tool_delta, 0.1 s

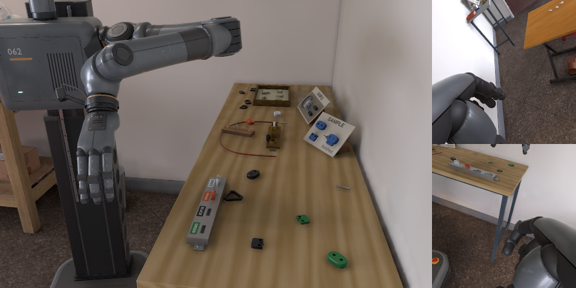R -676 444 616, 1 91 42, 99 6 -16, 25, tips 17 18 108, 27 75 109, 6 44 75, -13 40 67. L -244 374 674, 0 100 0, -8 0 100, 96, tips 17 13 122, 29 -106 123, 6 -107 125, -18 -107 121. Base. Camera 592, -1 40 91, 100 2 0

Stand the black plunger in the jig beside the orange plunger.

R501500500500500500501t500500499i500500500m500500500r500500500 L500501500500500500500 B553500500
